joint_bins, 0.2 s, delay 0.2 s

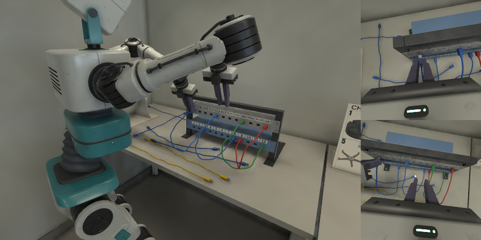R joints 125 51 -115 111 -86 67 -136, 522 -207 280, 41 11 -91, 26 -97 0, 23. L joints 107 9 -110 95 -105 77 -76, 538 25 185, 48 13 -87, 26 -97 0, 13. Torso joints 342. Base. Camera -152 -754 530, 58 73 -36, 78 -62 0

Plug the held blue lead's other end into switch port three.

128 128 128 128 128 128 128 46 127 128 128 124 128 127 124 1 128 128 128 128
